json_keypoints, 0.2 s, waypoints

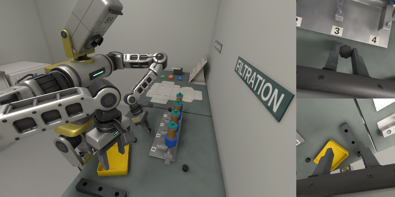R 351 -290 243, 0 0 -100, -25 -97 0, 55. L 345 67 61, 50 1 -87, 3 -100 0, 26. Base. Camera 534 -532 594, -27 84 -46, 95 31 1
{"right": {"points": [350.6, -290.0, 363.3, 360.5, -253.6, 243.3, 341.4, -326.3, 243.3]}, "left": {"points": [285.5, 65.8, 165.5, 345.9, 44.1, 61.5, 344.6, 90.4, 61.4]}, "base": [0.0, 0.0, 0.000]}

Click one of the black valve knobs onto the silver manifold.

{"right": {"points": [350.4, -289.7, 363.3, 360.3, -253.4, 243.3, 341.2, -326.1, 243.3]}, "left": {"points": [306.6, 116.1, 190.5, 367.1, 103.3, 86.5, 365.4, 134.9, 86.4]}}
